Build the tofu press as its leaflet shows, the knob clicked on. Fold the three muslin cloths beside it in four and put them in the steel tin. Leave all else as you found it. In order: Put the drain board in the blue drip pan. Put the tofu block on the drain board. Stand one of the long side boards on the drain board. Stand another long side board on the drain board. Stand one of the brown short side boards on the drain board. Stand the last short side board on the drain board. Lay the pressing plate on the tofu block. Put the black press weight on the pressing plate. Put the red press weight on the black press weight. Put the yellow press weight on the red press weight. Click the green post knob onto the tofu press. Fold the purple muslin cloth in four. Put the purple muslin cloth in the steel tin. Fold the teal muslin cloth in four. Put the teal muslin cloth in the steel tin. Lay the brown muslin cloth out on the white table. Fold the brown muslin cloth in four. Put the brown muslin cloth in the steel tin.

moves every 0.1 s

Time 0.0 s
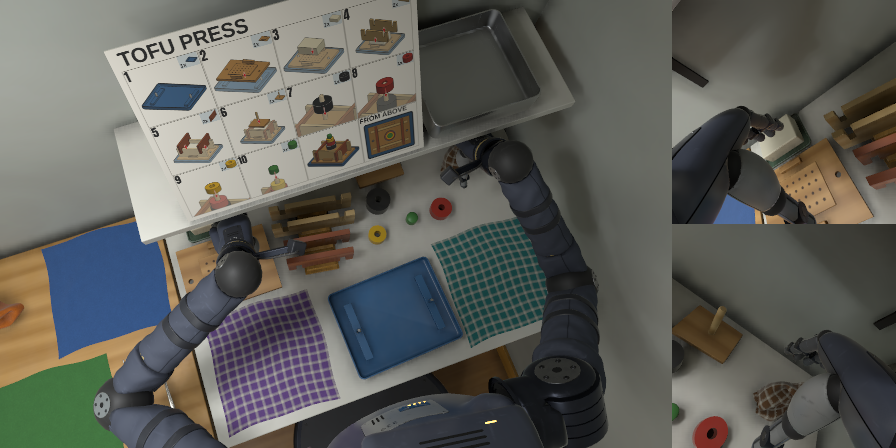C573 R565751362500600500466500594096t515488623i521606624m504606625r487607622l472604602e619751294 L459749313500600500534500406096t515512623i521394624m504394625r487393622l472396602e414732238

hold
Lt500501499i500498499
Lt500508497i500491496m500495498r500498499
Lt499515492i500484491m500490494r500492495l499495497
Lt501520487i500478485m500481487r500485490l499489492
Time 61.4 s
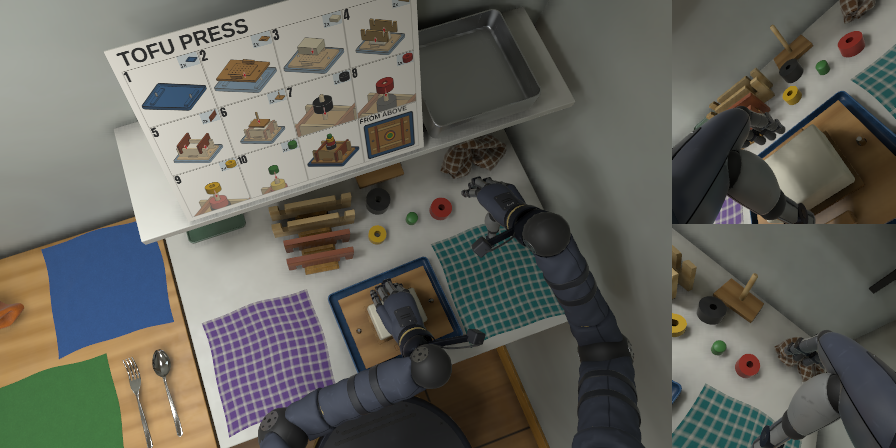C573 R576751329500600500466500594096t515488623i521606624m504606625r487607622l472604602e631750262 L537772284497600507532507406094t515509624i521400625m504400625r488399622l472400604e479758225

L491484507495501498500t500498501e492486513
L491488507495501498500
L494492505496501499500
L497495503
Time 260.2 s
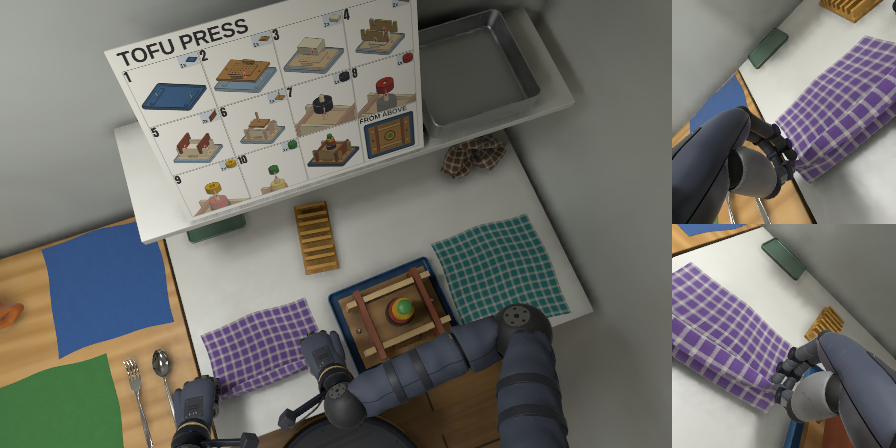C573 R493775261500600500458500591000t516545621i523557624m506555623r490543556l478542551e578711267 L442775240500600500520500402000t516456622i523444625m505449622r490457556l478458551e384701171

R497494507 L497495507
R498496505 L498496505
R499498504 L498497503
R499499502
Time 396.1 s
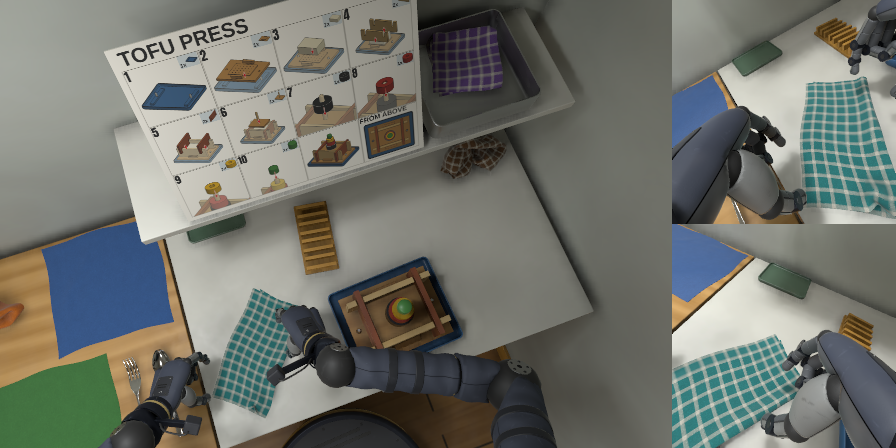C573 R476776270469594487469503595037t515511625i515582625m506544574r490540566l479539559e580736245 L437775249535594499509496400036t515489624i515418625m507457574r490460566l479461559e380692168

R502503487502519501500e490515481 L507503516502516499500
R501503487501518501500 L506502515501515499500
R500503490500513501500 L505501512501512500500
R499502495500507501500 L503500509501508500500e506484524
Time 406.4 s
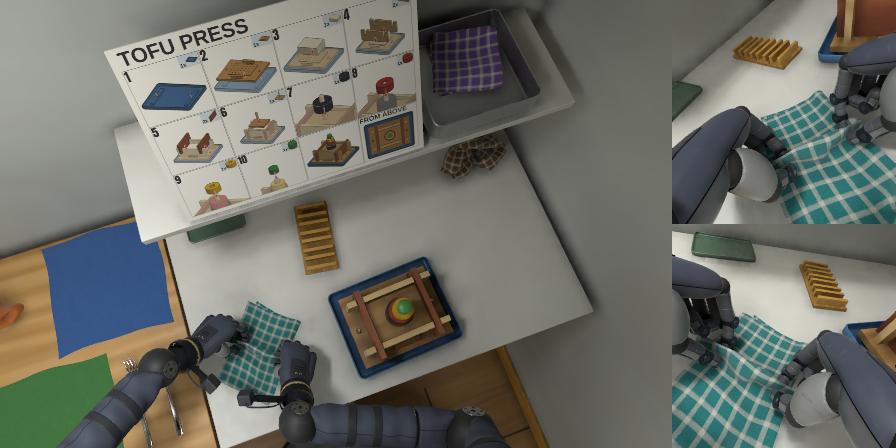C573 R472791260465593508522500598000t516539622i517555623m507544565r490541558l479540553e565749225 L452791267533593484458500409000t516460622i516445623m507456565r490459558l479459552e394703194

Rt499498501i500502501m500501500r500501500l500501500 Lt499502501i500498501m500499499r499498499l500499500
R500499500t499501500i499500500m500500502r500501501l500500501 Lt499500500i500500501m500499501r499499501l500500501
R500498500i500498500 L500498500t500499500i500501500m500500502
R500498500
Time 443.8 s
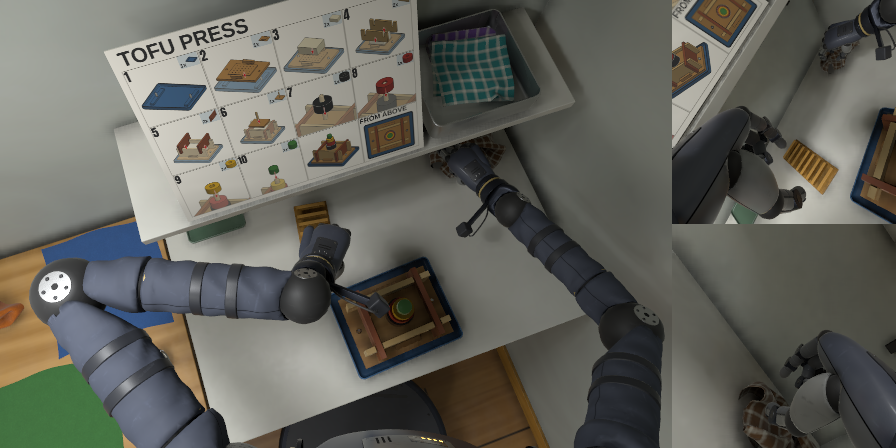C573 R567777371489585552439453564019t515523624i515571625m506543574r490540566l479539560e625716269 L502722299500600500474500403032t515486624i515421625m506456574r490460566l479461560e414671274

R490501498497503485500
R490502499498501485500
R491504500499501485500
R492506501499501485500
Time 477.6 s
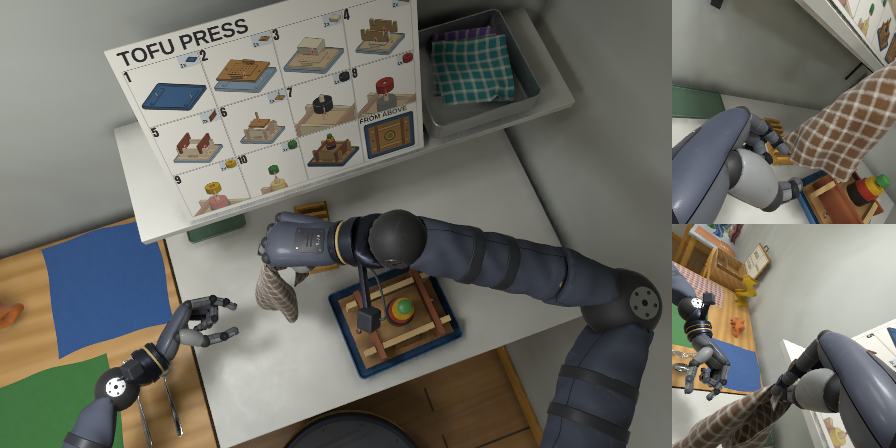C573 R479690289463593503408463510000t505545624i518544623m506546562r490543556l478542551e596668272 L454744275595530512515495401017t515476624i515431625m506457574r490460566l479461559e391714170

R500495498501508500500 L500502497499494491500
R500496499500508500500 L499503497499494492500
R500496499500508500500 L500502497499495492500
R501496499500508500500 L501502498500495492500t500498500i500502500e511517489
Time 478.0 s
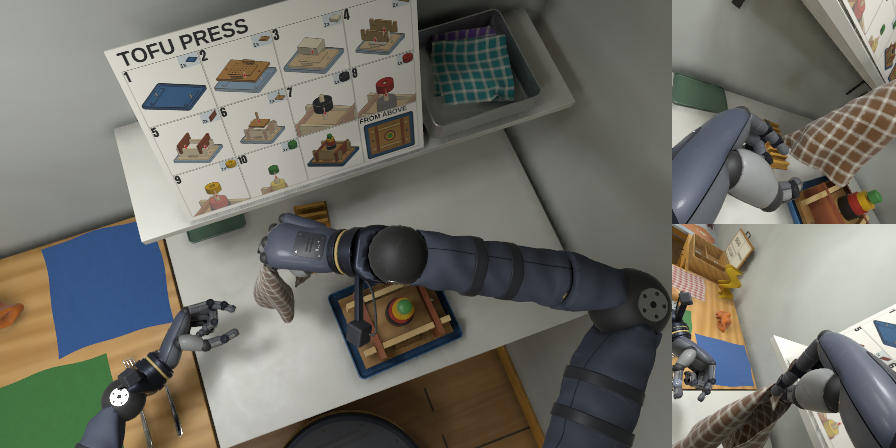C573 R479688289463593507409463519000t505545624i518544623m506546562r490543556l478542551e597666272 L453745274596520519521492403017t515476624i515431625m506457574r490460566l479461559e394720165

R501495499500508500500 L503501499501494492500t500495499i500503499
R500495499500509500500 L504501498501494491500t500498500i500502500
R500495498500508500500 L505501498501495491500t500496500i500503500e518522488
R500496498500508500500 L505501499502495492500t501493499i501506499m500500497r500500498l500500498
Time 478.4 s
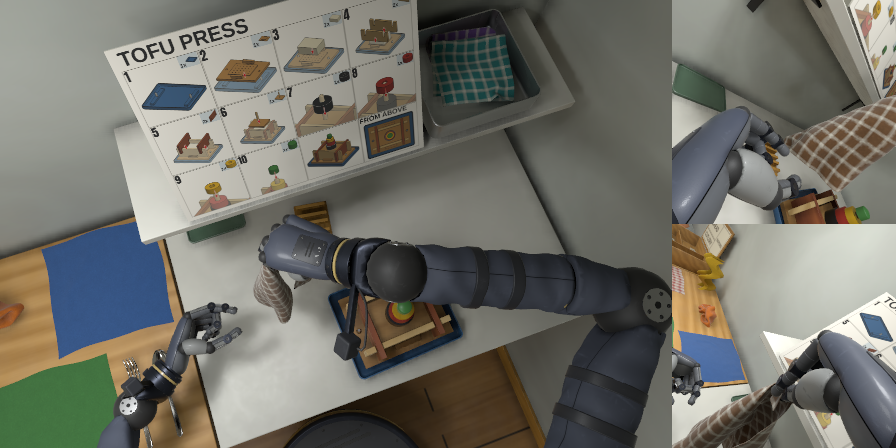C573 R479686289465593512413463532000t505546624i518543623m506546562r490543556l478542551e597664272 L455745274596506528528489405013t515473624i515433625m506457574r490460566l479461559e400728160

R500496499501508500500 L506501499502494492500t500499500i500501500m500499500r500499500l501500500
R500495499501508500500e497491500 L506501499502494492500t499503500i499498500m500500501r500500501
R500495499500508500500e496492501 L506501499502494492500t499505501i499496501r500500501l500500501e525522489
R500495499500508500500 L506500499502494492500
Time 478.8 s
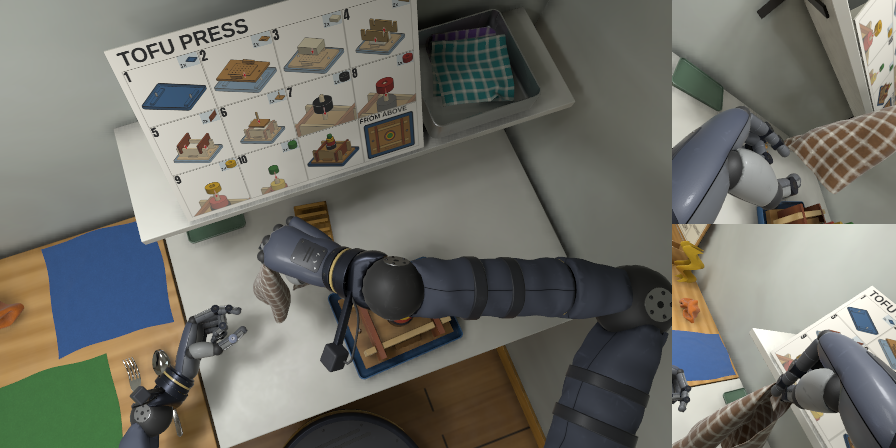C573 R479684289466593517417462542000t505546624i518543623m506546562r490543556l478542551e596661272 L457745274593494536535488407012t515472624i515433625m506457574r490460566l479461559e409737156

R500496499500509500500 L506501498502494491500
R500495499500509500500 L506501499502494491500
R500495499500508500500 L507501499502495492500
R500495499500508499500 L507500499502495492500
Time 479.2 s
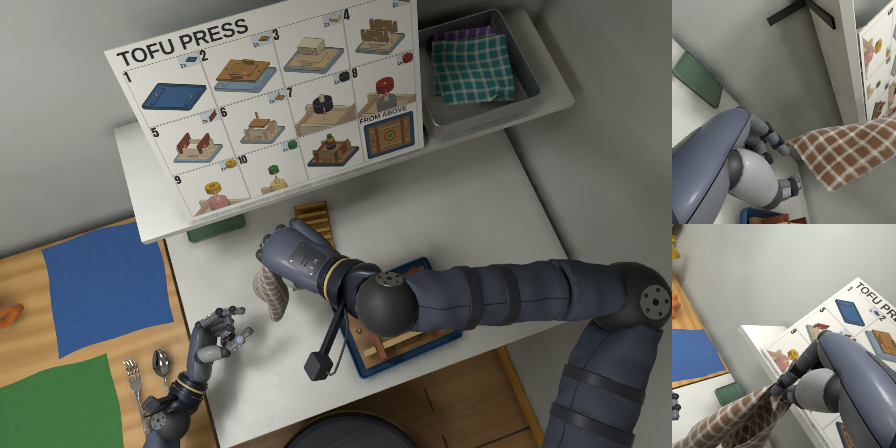C573 R479683289468593520423462551000t505546624i518543623m506546562r490543556l478542551e593659273 L459745274589482543541486410014t515474625i515433625m506457574r490460566l478461559e420744152

R500496498500508499500 L506500499502494491500e534516492
R500496498500508500500 L506500499502494492500e536515493
R500495499500508500500 L507501499502494492500e533512494
R500495499500508500500 L507501499502494492500e530509496
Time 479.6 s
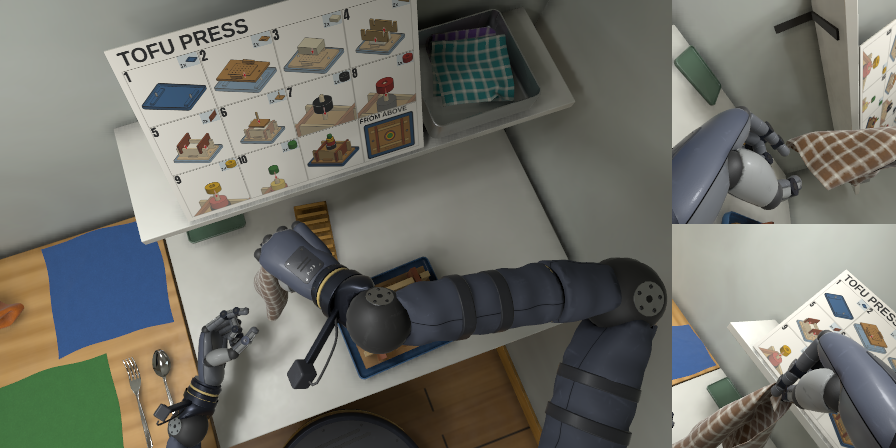C573 R480680288472593524430463561000t505546624i518543623m506546562r490543556l478542551e590657274 L462744273581469550547483413014t515474625i515433625m506457574r490460566l478461559e434750149

R499496499501508500500 L506501499501495493500e527507496
R499496499501508500500t511515496 L505500500501496494500
R500496499500507500500 L503500500501497495500
R500496499500506500500 L503500500501498496500
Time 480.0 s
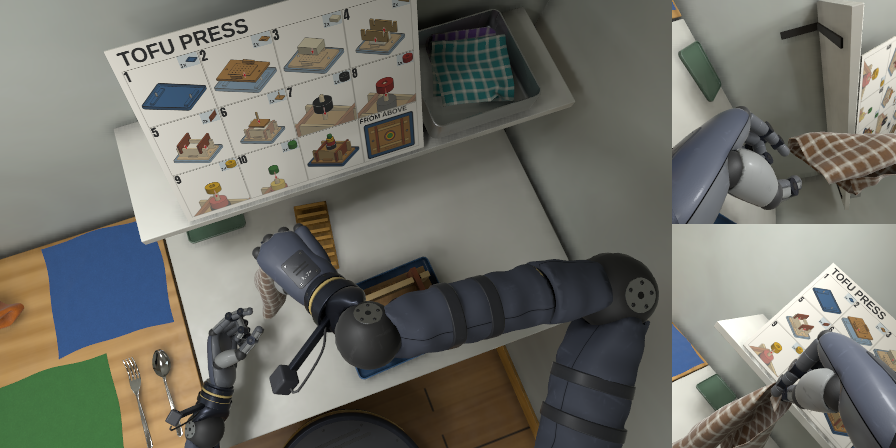C573 R480679288475593528437462568000t505546624i518543623m506546562r490543556l478542551e586655274 L464744273575461554551480416014t515474625i515433625m506457574r490460566l478461559e444752148

R500498499500504500500 L502500499501498497500
R500499500500502500500
L501500500
hold
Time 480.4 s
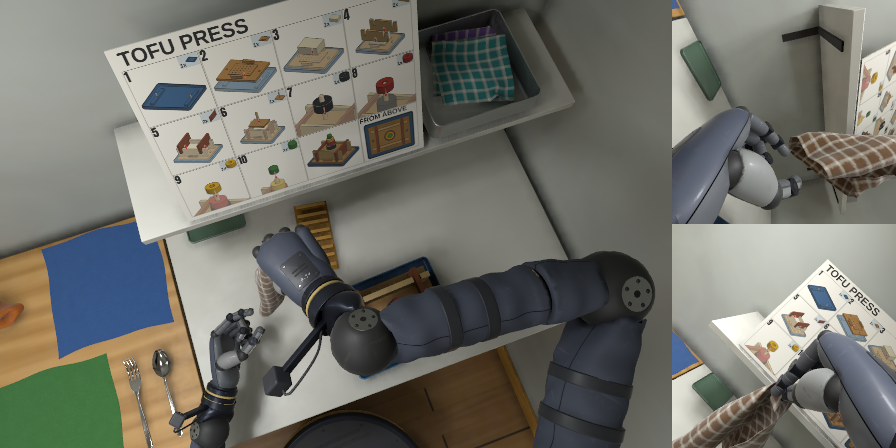C573 R480678288476593529440462571000t505546624i518543623m506547562r490543556l478542551e585654275 L464744273572459555552480417014t515474625i515433625m506457574r490460566l478461559e447753148

hold
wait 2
R500500499
hold
hold
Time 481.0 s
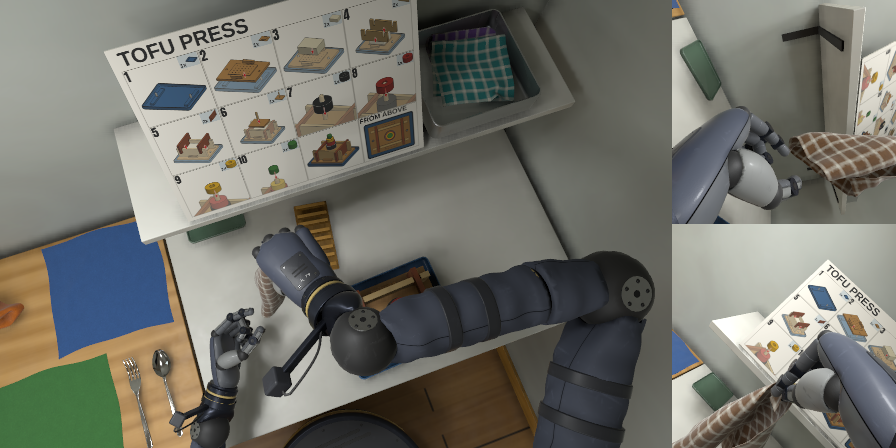C573 R480678288476593529440462571000t505546624i518543623m506547562r490543556l478542551e585654275 L464744273572459555552480417014t515474625i515433625m506457574r490460566l478461559e447753148

hold
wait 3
R499500500500501500500 L500500500500500499500i500501500
L500500500500499498500
R498500499500502500500 L500499500500499498500
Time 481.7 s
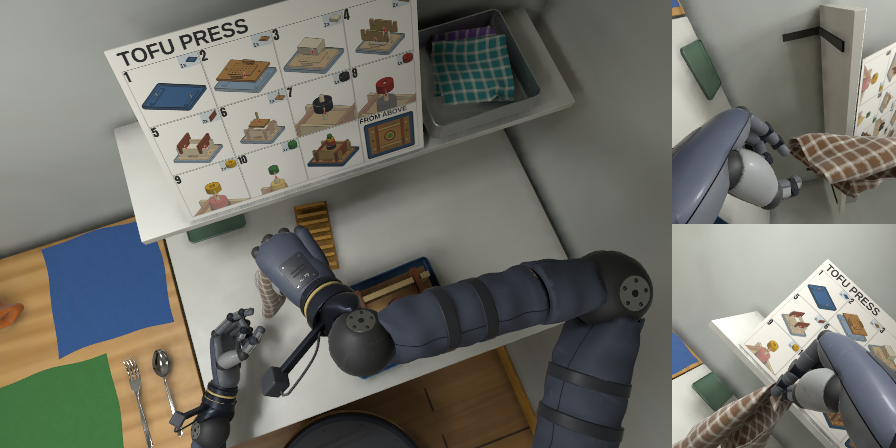C573 R479678288476593529441462571000t505546624i518543623m506547562r490543556l478542551e584654275 L464744273572458556552479417014t515474625i515433625m506457574r490460566l478461559e448753148

R497499498500502500500 L500499501500499498500
R496499498500503500500 L500499501501499497500
R496500499500503500500 L500499501501498496500
R495500498500504500500 L501499501501498496500
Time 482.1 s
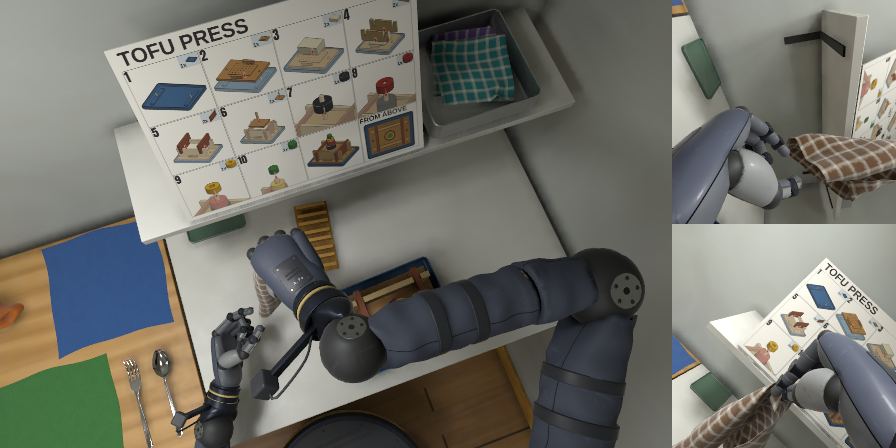C573 R478678287477593530444462573000t505546624i518543623m506547562r490543556l478542551e581653275 L464744274569454557553477418014t515474625i515433625m506457574r490460566l478461559e451753148

R495500498500504500500 L501498501501498496500
R494500497500505500500 L500498501501497495500
R493499497500505500500 L500498502501497494500t501498500
R492499497500505500500 L501498502501497493500t501499500i500501500
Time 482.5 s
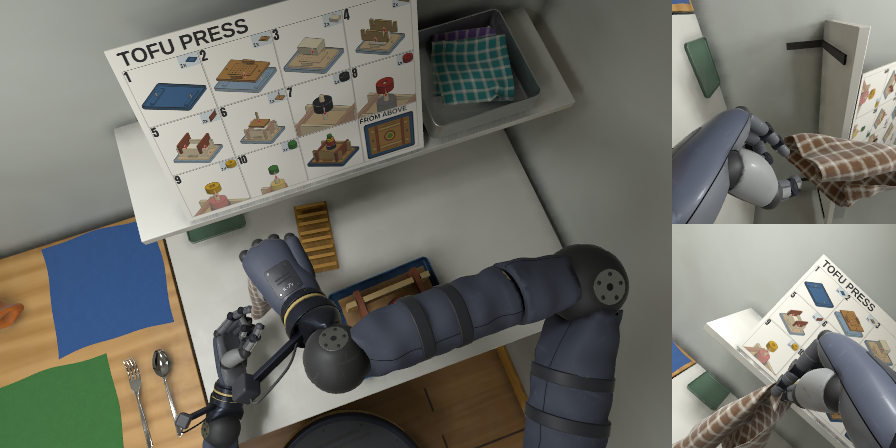C573 R475678286479593531449462577000t505546624i518543623m506547562r490543556l478542551e576652276 L464743275563449558554475420013t515473625i515433625m506457574r490460566l478461559e457754149

R492500497500506500500e484491500 L501498502501497493500t500499500
R492500497500506500500e483492500 L500499502501497494500
R493500497500506499500 L500498501502497494500t500499500
R493500497500506499500 L500498501502497494500e511500503
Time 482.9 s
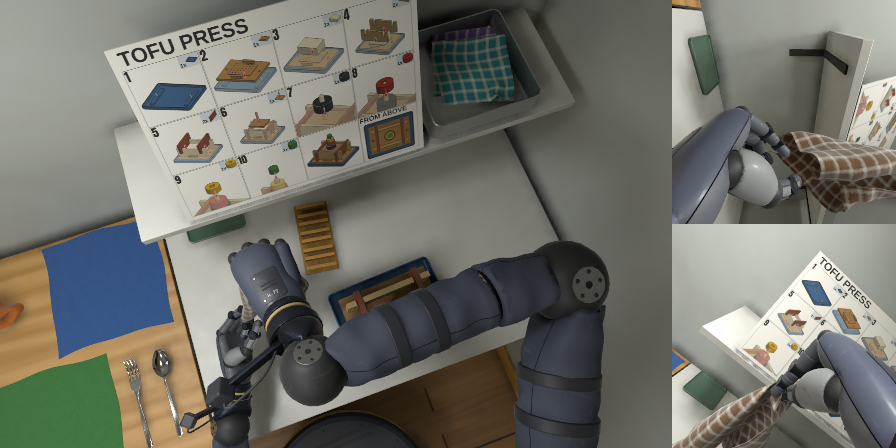C573 R473678285481593533455462581000t505546624i518543623m506547562r490543556l478542551e568649276 L464742275556443560555471421012t515472625i515434625m506457574r490460566l478461559e464754150

R493500497500505500500 L501498502501497494500
R493500498500504500500 L501498502501498495500
R495500498500504500500 L500498502501498495500e506499502
R496500498500504500500 L500499501501498496500
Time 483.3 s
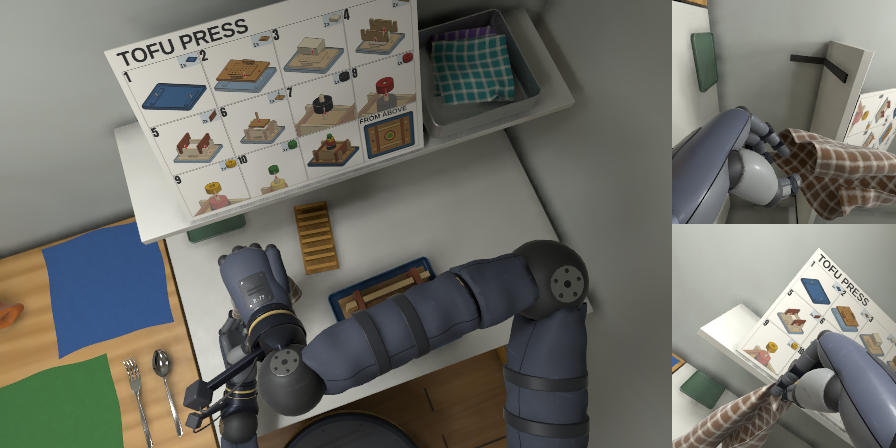C573 R470678284485593534461463584000t505546624i518543623m506547562r490543556l478542551e562648276 L464741276548437561555468423011t515472625i515434625m506457574r490460566l478461559e467754151

R496500498500503500500 L501499501501498497500
R496500499500502500500 L500499501500499497500e501500501
R498500499500502500500 L500499501500499497500e497501500
R498500499 L500499500
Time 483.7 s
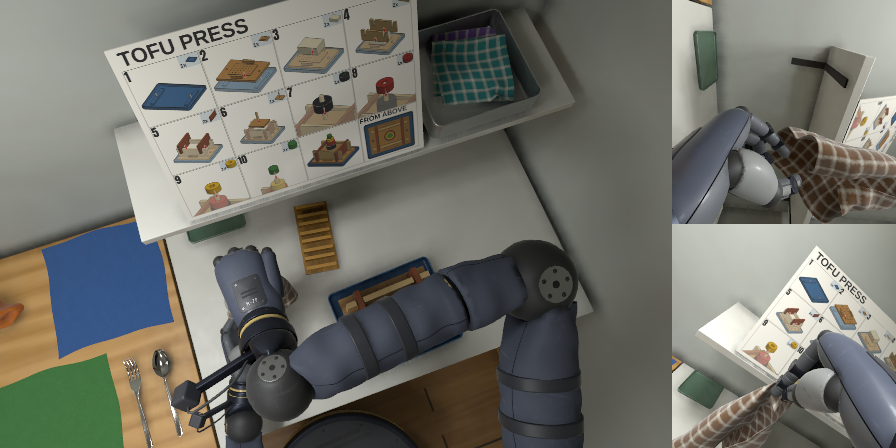C573 R468678284486593534465463586000t505546624i518543623m506547562r490543556l478542551e559647276 L464740277544434561555466424011t515472625i515434625m506457574r490460566l478461559e468753152

hold
hold
hold
R500500500500501500500
hold
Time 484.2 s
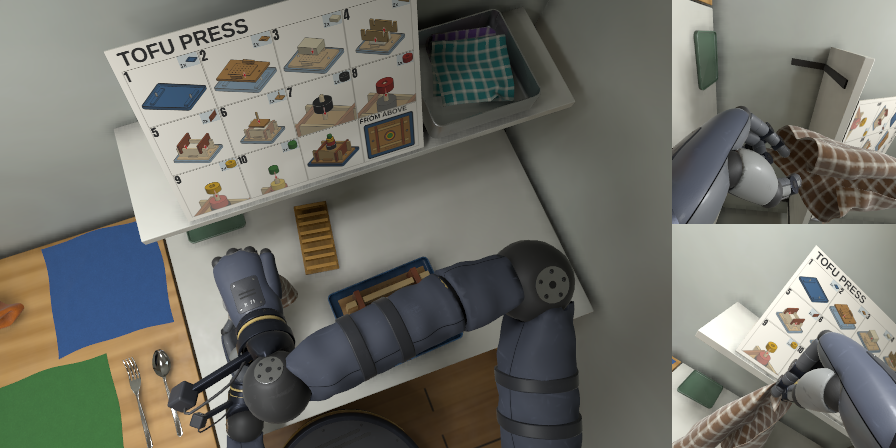C573 R468678284486593534465463586000t505546624i518543623m506547562r490543556l478542551e559647276 L464740277543434561555466424011t515472625i515434625m506457574r490460566l478461559e468754152

hold
hold
hold
hold
hold
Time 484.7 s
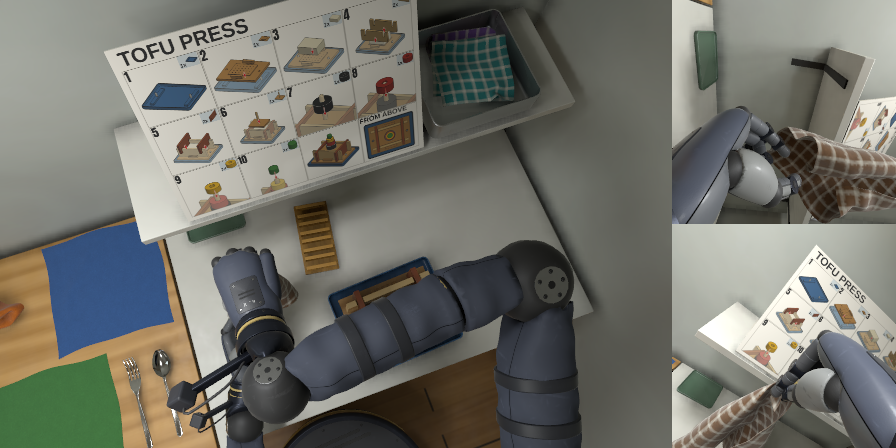C573 R468678284486593535466463586000t505546624i518543623m506547562r490543556l478542551e558647276 L464740277543434561555466424011t515472625i515434625m506457574r490460566l478461559e468754152

hold
hold
hold
hold
hold
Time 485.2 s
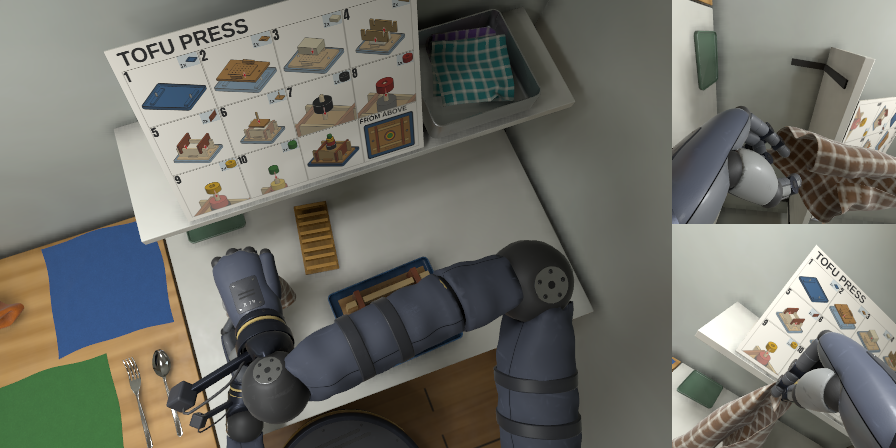C573 R468678284486593535466463586000t505546624i518543623m506547562r490543556l478542551e558647276 L464740277543434561555466424011t515472625i515434625m506457574r490460566l478461559e468754152

L501496502e497500501
L501493504e495500503
L501491505e495500503
L501491504e495501503
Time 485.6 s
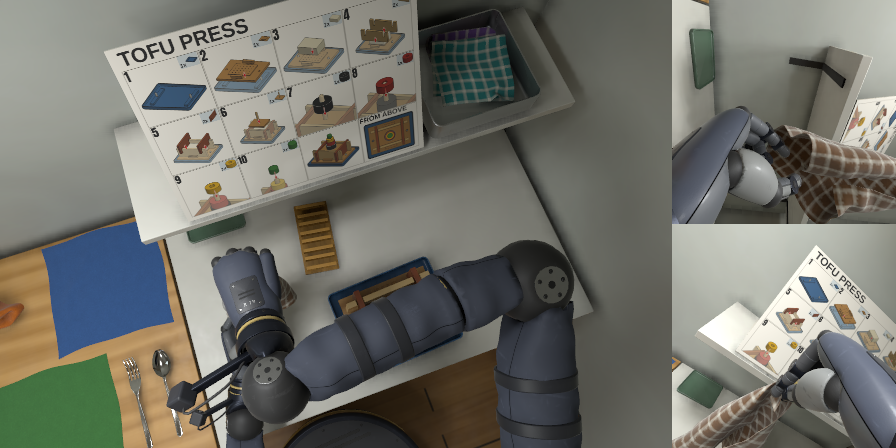C573 R468678284486593535466463586000t505546624i518543623m506547562r490543556l478542551e558647276 L464738278543434561555466424011t515472625i515434625m506457574r490460566l478461559e467754153

L502490504e496501502
L502490503e497500502
L501490503e498500502
L500490502e499500502
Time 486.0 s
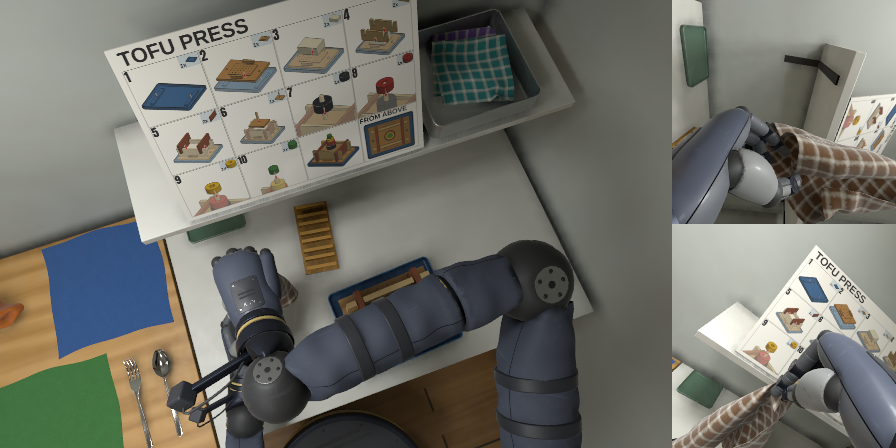C573 R468678284486593535466463586000t505546624i518543623m506547562r490543556l478542551e558647276 L465734280543434561555466424011t515472625i515434625m506457574r490460566l478461559e465754153

L500491502e499500502
L501492502e499500502
L501495501e499500501
hold
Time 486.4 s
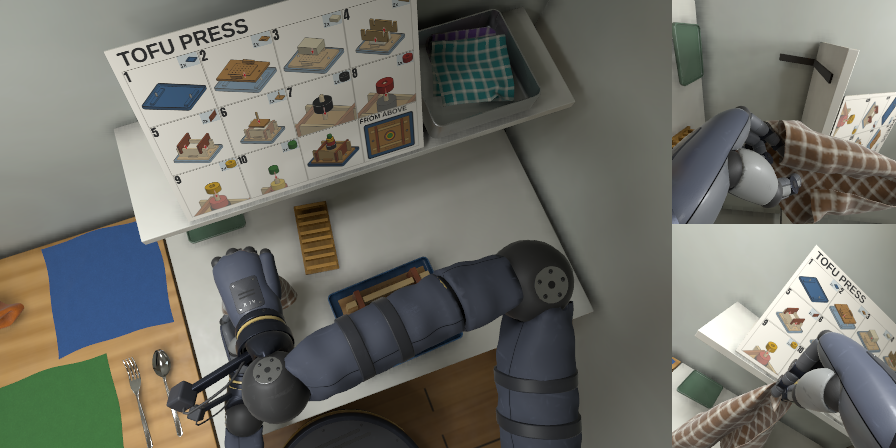C573 R468678284486593535466463586000t505546624i518543623m506547562r490543556l478542551e558647276 L465730280543434561555466424011t515472625i515434625m506457574r490460566l478461559e465754154

hold
hold
hold
hold
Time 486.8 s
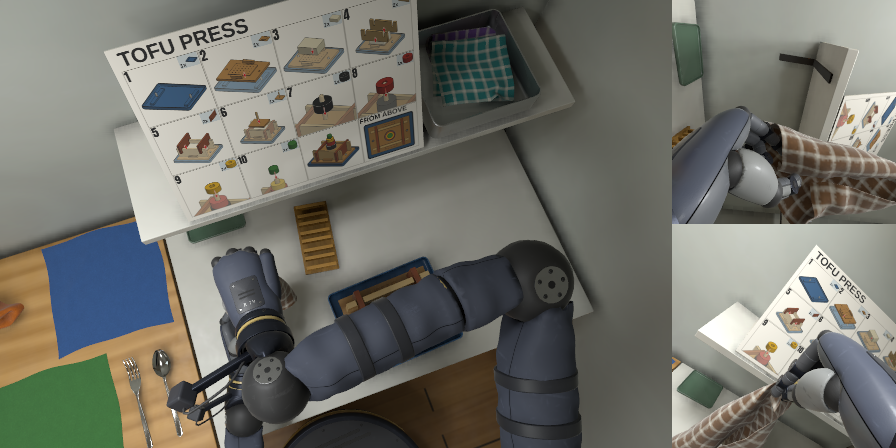C573 R468678284486593535466463586000t505546624i518543623m506547562r490543556l478542551e558647276 L465730280543434561555466424011t515472625i515434625m506457574r490460566l478461559e465754154

hold
hold
hold
hold
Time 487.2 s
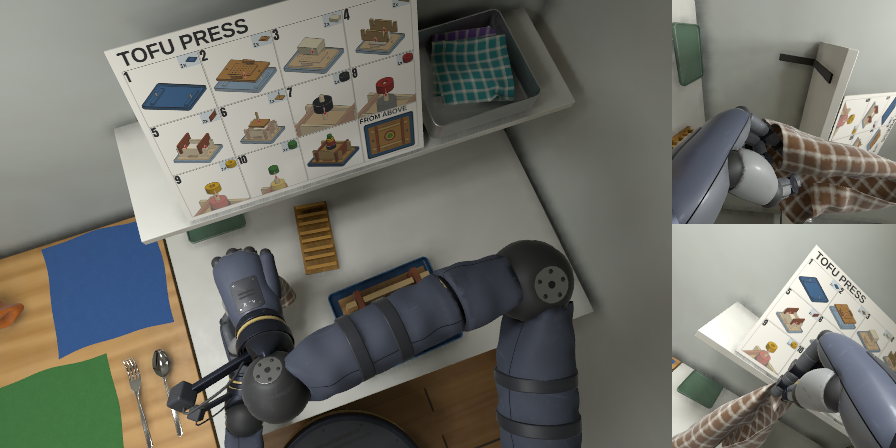C573 R468678284486593534466463586000t505546624i518543623m506547562r490543556l478542551e558647276 L465730280543434561555466424011t515472625i515434625m506457574r490460566l478461559e465754154

hold
hold
hold
hold
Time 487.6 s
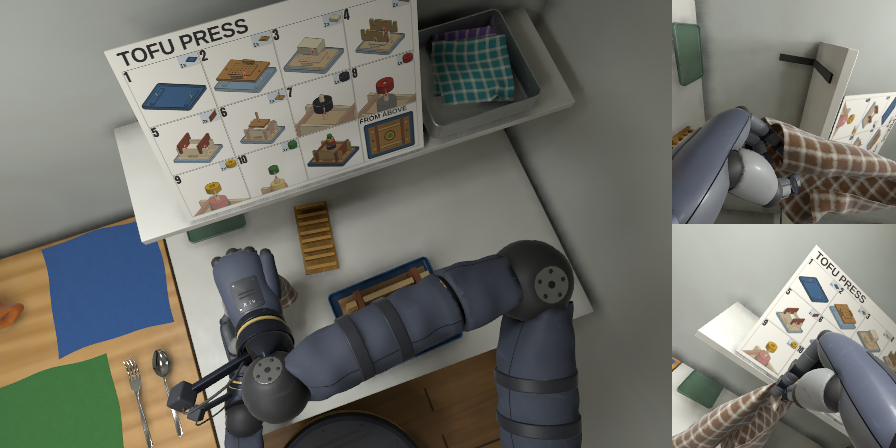C573 R468678284486593535466463586000t505546624i518543623m506547562r490543556l478542551e558647276 L465730280543434561555466424011t515472625i515434625m506457574r490460566l478461559e465754154

hold
hold
hold
hold
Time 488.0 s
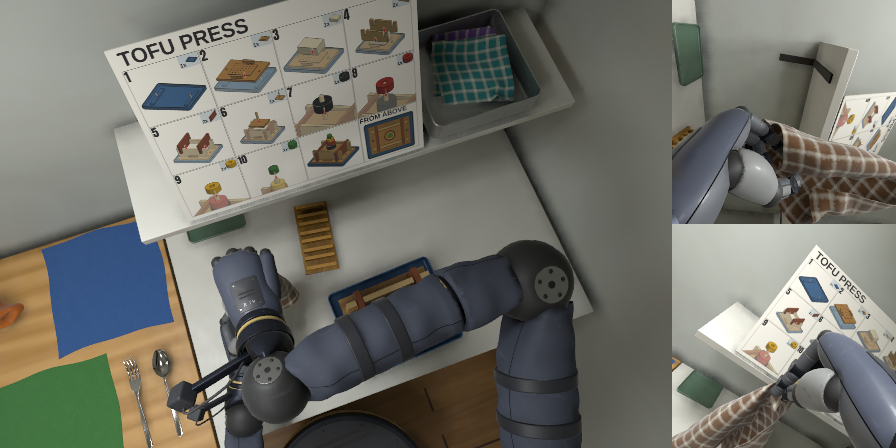C573 R468678284486593535466463586000t505546624i518543623m506547562r490543556l478542551e558647276 L465730280543434561555466424011t515472625i515434625m506457574r490460566l478461559e465754154

hold
hold
hold
hold
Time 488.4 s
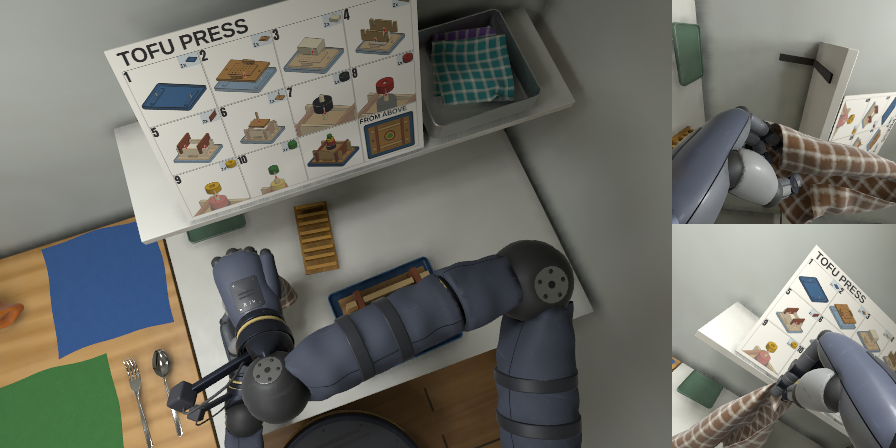C573 R468678284486593535466463586000t505546624i518543623m506547562r490543556l478542551e558647276 L465730280543434561555466424011t515472625i515434625m506457574r490460566l478461559e465754154

hold
hold
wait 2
Lt500499500
L500499501t500498499i500502499
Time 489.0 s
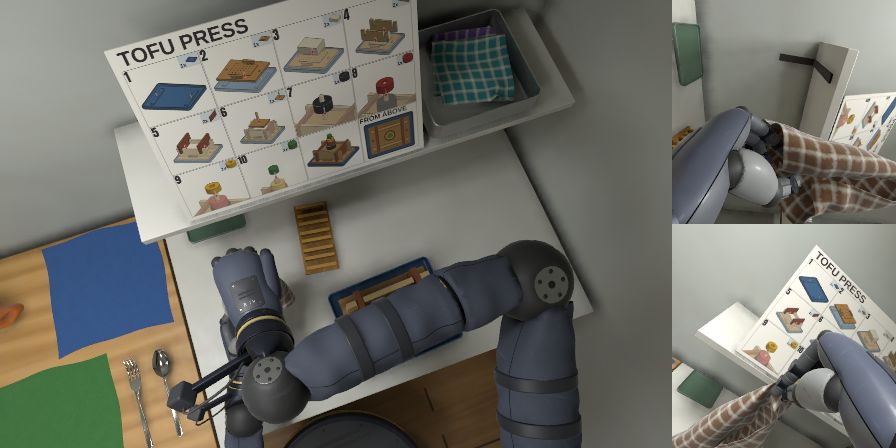C573 R468678284486593535466463586000t505546624i518543623m506547562r490543556l478542551e558647276 L465730280543434561555466424011t515471625i515434625m506457574r490460566l478461559e465754154

L500499502t500493498i500506498m500500498r500500498l501500499
L500499502t500495500i500504500m500499500r499500500l501500500
L500499502t500498501i500501501
Lt500499501i500501501m500500501r500500501l500500501
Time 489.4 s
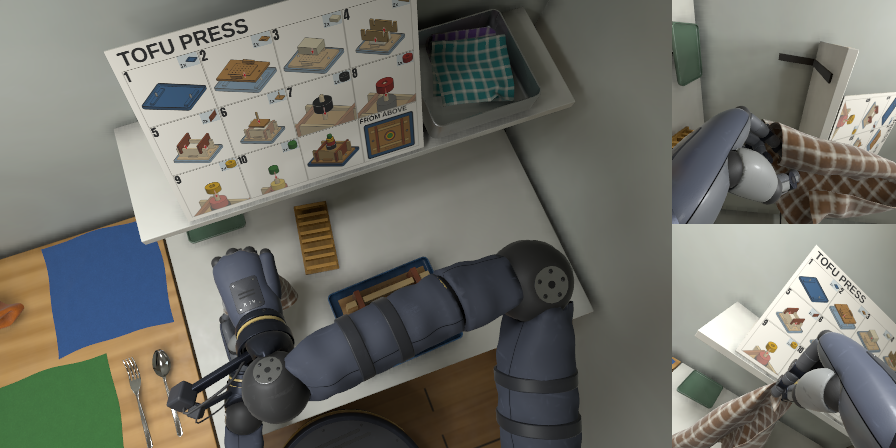C573 R468678284486593535466463586000t505546624i518543623m506547562r490543556l478542551e558647276 L465730281543434561555466424005t515467624i516437625m506456574r490460566l479461559e465754155

Li500503500
Lt500496499i500505499
Lt500490497i501509497m500500497r500500497l500500498
L501500500t501487496i502511496l501500497
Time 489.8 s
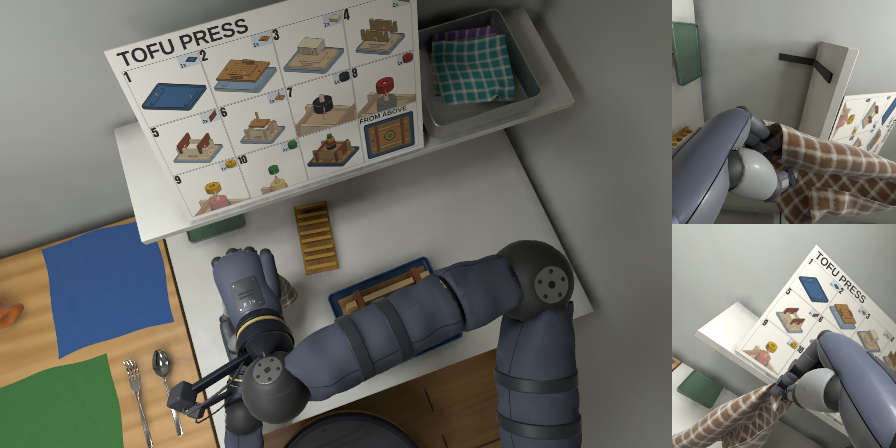C573 R468678284486593535466463586000t505546624i518543623m506547562r490543556l478542551e558647276 L465730281543434561555466424000t515460623i516445623m507456573r490460565l479461559e465754155

Lm500500497r500500497
Lm500500497r500500497l501499497
Lm500500497r500500497
Lm500500497l500500498
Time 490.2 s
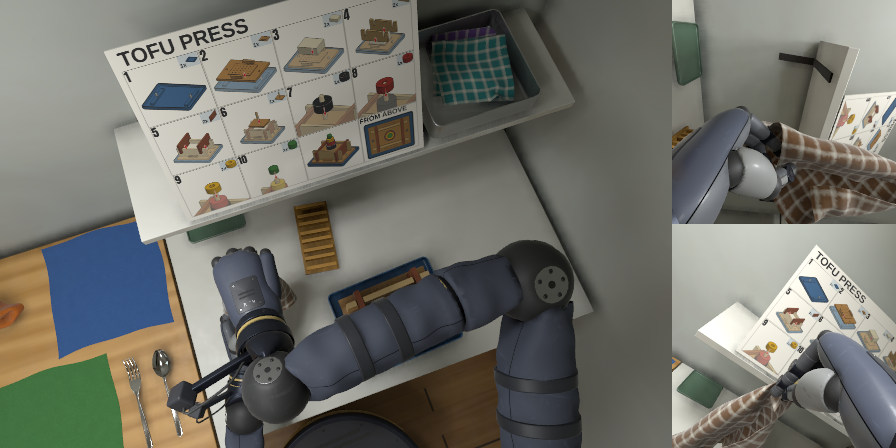C573 R468678284486593535466463586000t505546624i518543623m506547562r490543556l478542551e558647276 L465730281543434561555466424000t516458622i517446623m507456569r490460561l479460555e465754155

Lm500500497r500500497l500500498
Lm500500497l500500498
Lm500500497r500499497l500499498
Lm500500497l500499498
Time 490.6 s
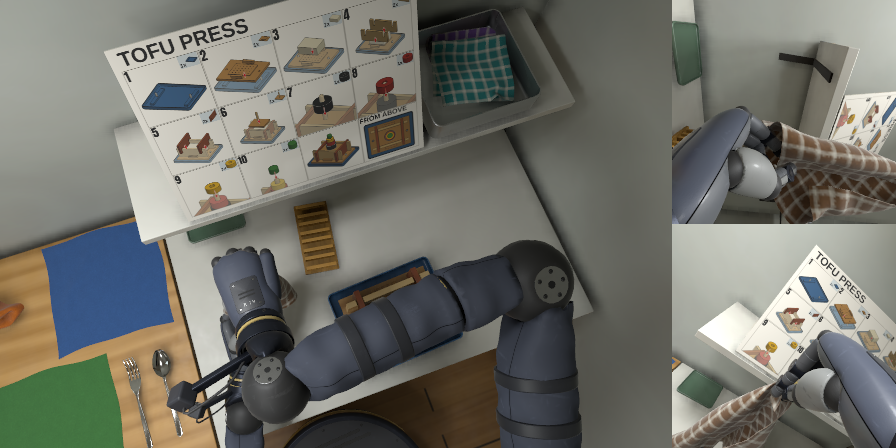C573 R468678284486593535466463586000t505546624i518543623m506547562r490543556l478542551e558647276 L465730281543434561555466424000t516458622i517446623m507456566r490460558l479460553e465754155

Lm500500497
Lm500499498r500499499
Ll500499499
hold
L499500500r499499499
R501500500
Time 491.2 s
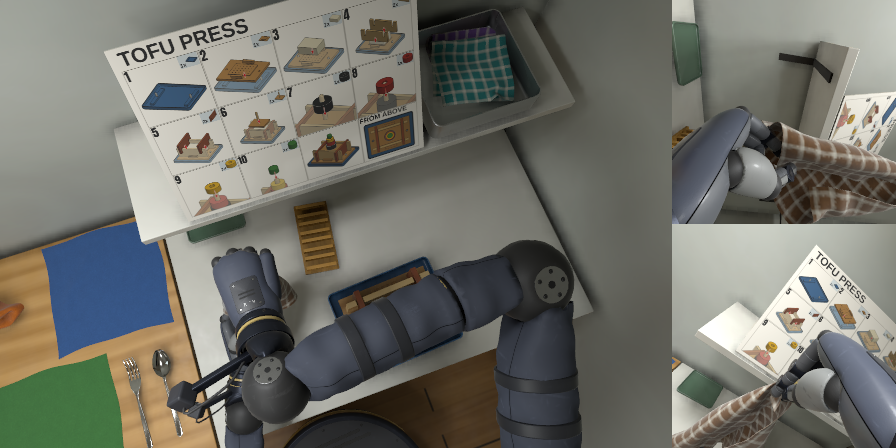C573 R468678284486593535466463586000t505546624i518543623m506547562r490543556l478542551e558647276 L465730281543434561555466424000t516458622i517446623m507455563r490458556l478458551e465754155

L498500500500501501500r499499499
R502501501500499500500 L497499499499501503500
R503501501 L495499499498502504500
R504501502499499501500 L494499499498502504500r500499500
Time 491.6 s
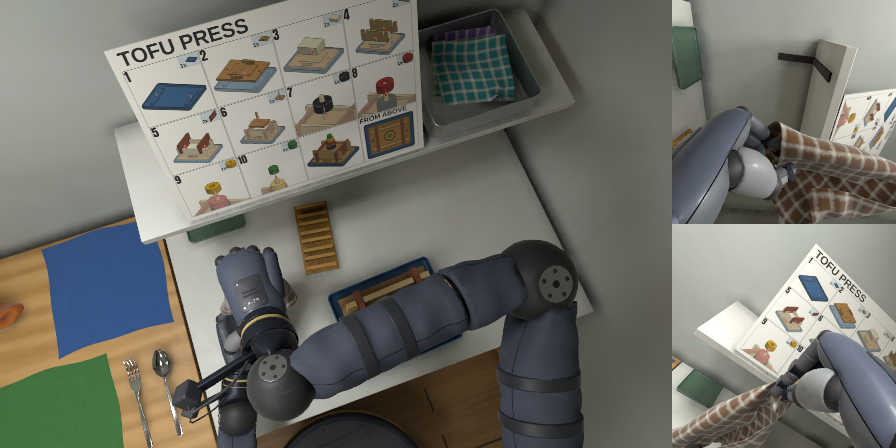C573 R469678284486593534465463586000t505546624i518543623m506547562r490543556l478542551e560647276 L463730281547437561555467423000t516458622i517446623m507455563r489458556l478458551e461754154

R504502502 L493500498498502505500e483500497
R505503502 L493499498498503507500e480499497
R505503502498499500500 L492498498497504508500e474498497
R505503503498499501500 L491498498497504508500e470497497
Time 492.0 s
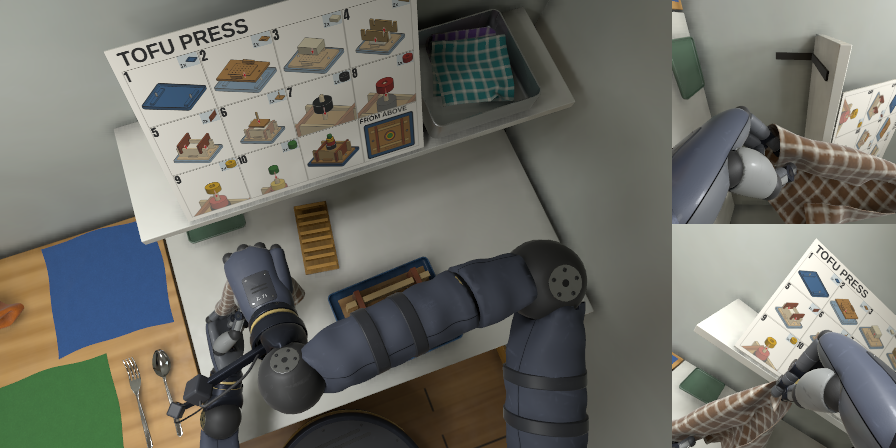C573 R471680285485594532464465586000t505546624i518543623m506547562r490543556l478542551e563649276 L461730280556445561555469422000t516458622i517446623m507455563r490457556l478458551e452753153

R506504503498499501500 L490498498497503508500
R507505503 L490498498496503509500
R507506503498499501500 L490498498496504510500
R507506504498499501500 L489496498496505510500
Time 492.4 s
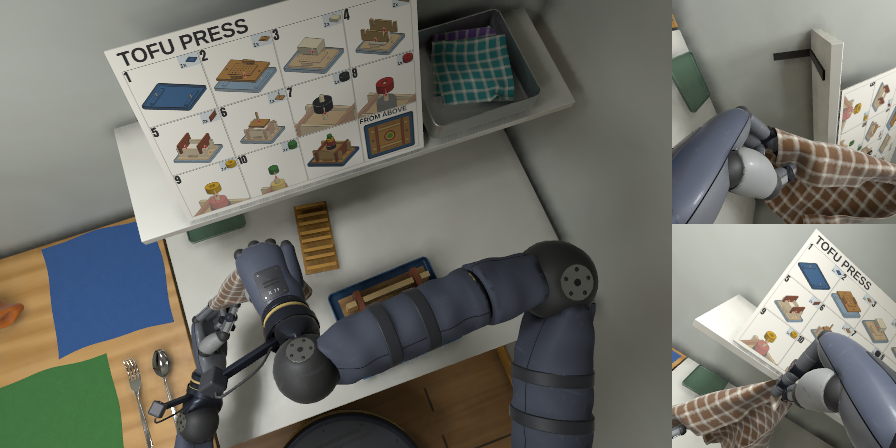C573 R474682286483594529463466587000t505546624i518542623m506547562r490543556l478542551e567651277 L457729280566456561555473421000t516458622i517446623m507455563r490457556l478458551e436750152

R506507504498499501500 L489496498496505511500e457484501
R507508504498499501500 L489496498496504511500i501506498
R507509504498498501500 L489496498496504512500
R508509504498498501500 L489495498496505512500
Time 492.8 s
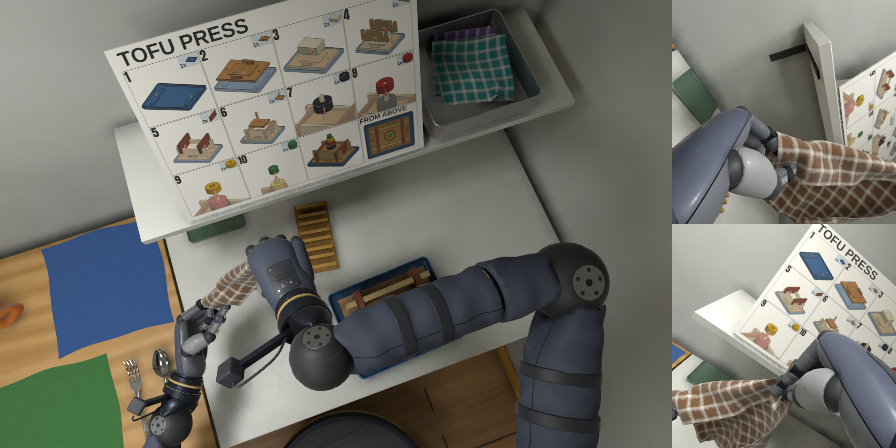C573 R477686288481595526462468587000t505546624i518542623m506547562r490543556l478542551e572654277 L452728279576472558554477419000t516458622i517446623m507455563r490457556l478458551e417742153

R507510504498499501500 L489495498495505513500
R507511504498499501500e511505499 L489495498495504513500
R506512504498498501500 L489495498496504513500
R507512503498498501500 L490495499496504513500
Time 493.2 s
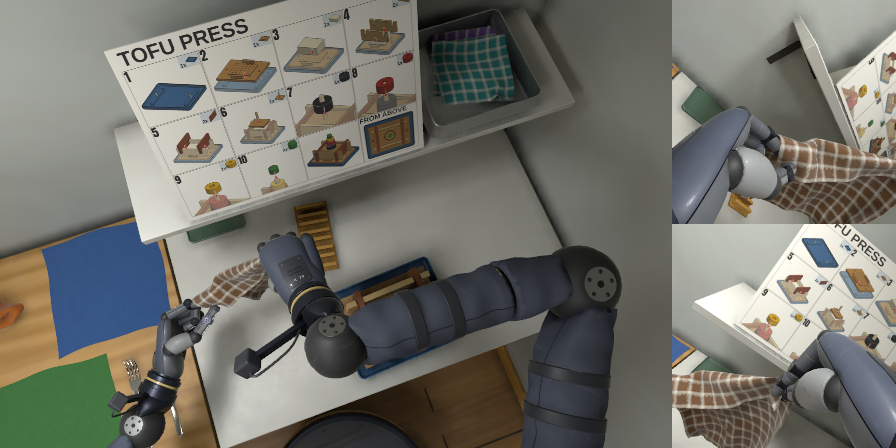C573 R479691290479595523460470587000t505546624i518542623m506547562r490543556l478542551e578657277 L448727278583491554552482417000t516458622i517446623m507455563r490457556l478458551e398726156

R507513503498499501500 L491494499495504513500
R506514504498499501500 L491494499495504514500
R505515504498498501500 L490495499495503514500e473448513
R505515503497498501500 L491495499496503513500e478448514
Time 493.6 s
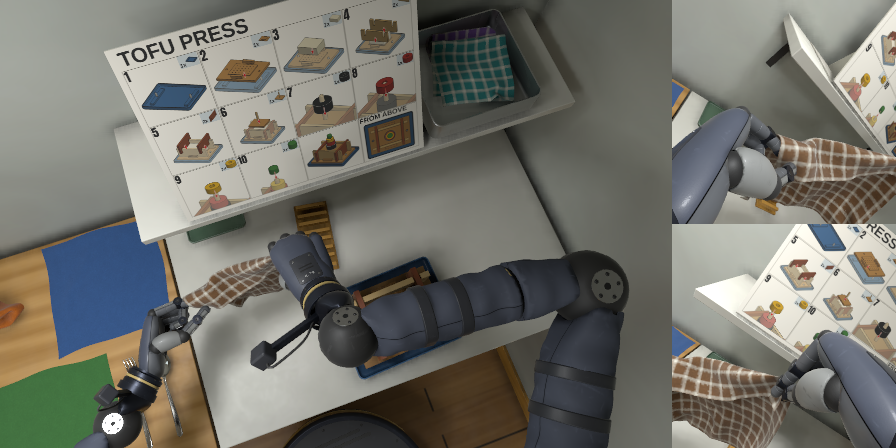C573 R482697291477595519459472587000t505546624i518542623m506547562r490543556l478542551e582662277 L444725277586512550552486416000t516458622i517446623m507455563r490457556l478458551e385705161

R504515502 L492495499496503513500e483448514
R504515503498499501500 L493495499496503513500e488450514
R504516503498499501500 L494495499496503513500e492451514
R504516503498499501500 L494495499496503513500e495453513
